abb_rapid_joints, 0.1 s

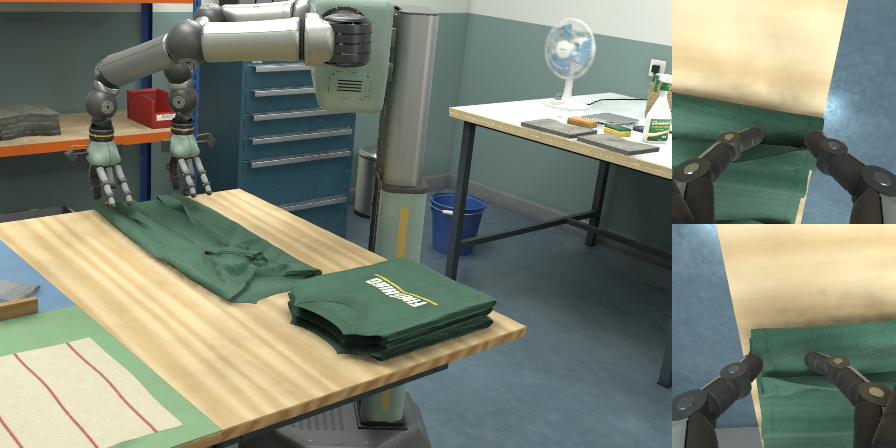R joints 85 23 -109 103 -71 -10 44, 454 -89 47, 0 -1 -100, -58 82 0, 35, tips 0 -27 145, 23 103 129, 0 25 146, -23 102 129. L joints 87 -3 -122 47 -64 18 -89, 639 35 48, 0 0 -100, 58 -81 0, 35, tips 0 27 145, 23 -103 129, 0 -26 147, -23 -103 129. Torso joints 782. Base. Camera 255 2192 733, -9 -94 -32, -99 7 8
T_ROB_R: MoveAbsJ [84.6,23.5,-108.7,103.4,-71.0,-9.8,44.0], vmax, fine, tool0;
T_ROB_R: g_MoveTo 34.6;
T_ROB_R: Set_thumb [0.0,-27.2,144.7];
T_ROB_R: Set_index [23.0,102.5,129.3];
T_ROB_R: Set_middle [0.0,25.1,146.3];
T_ROB_R: Set_ring [-23.0,102.2,129.4];
T_ROB_L: MoveAbsJ [87.3,-3.1,-121.6,47.4,-63.9,18.2,-88.6], vmax, fine, tool0;
T_ROB_L: g_MoveTo 35.1;
T_ROB_L: Set_thumb [0.0,27.0,144.6];
T_ROB_L: Set_index [23.0,-102.9,128.7];
T_ROB_L: Set_middle [0.0,-25.8,146.7];
T_ROB_L: Set_ring [-23.0,-102.5,129.1];
Set_torso [781.8];
Set_base [0.0,0.0,0.0];

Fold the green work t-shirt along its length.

T_ROB_R: MoveAbsJ [84.0,23.2,-109.0,102.8,-70.6,-10.2,43.6], vmax, fine, tool0;
T_ROB_R: Set_thumb [0.0,-27.3,144.6];
T_ROB_R: Set_index [23.0,102.4,129.7];
T_ROB_R: Set_middle [0.0,25.2,146.2];
T_ROB_R: Set_ring [-23.0,102.7,129.0];
T_ROB_L: MoveAbsJ [86.6,-3.8,-122.1,46.1,-63.6,18.8,-89.1], vmax, fine, tool0;
T_ROB_L: g_MoveTo 35.2;
T_ROB_L: Set_thumb [0.0,27.1,144.5];
T_ROB_L: Set_index [23.0,-102.9,128.6];
T_ROB_L: Set_middle [0.0,-25.9,146.7];
T_ROB_L: Set_ring [-23.0,-102.2,129.9];
Set_base [0.0,0.1,0.0];
